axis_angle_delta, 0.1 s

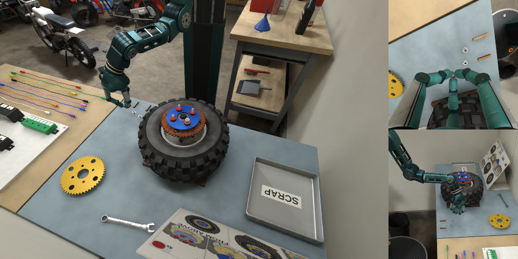R 482 -225 109, -1 1 -100, -51 86 1, 9, tips 0 -13 152, 11 6 152, -11 6 151. Base. Camera 964 174 615, -63 -13 -77, -22 98 1

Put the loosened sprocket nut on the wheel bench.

position: 0.1 0.1 -4.5; rotation: -0.59 -0.74 0.32 0.5; gripper: 0.0; thumb: 0.0 0.8 -0.4; index: -0.8 -0.7 -0.5; middle: 0.8 -0.6 -0.4
base: 0.0 0.0 0.0
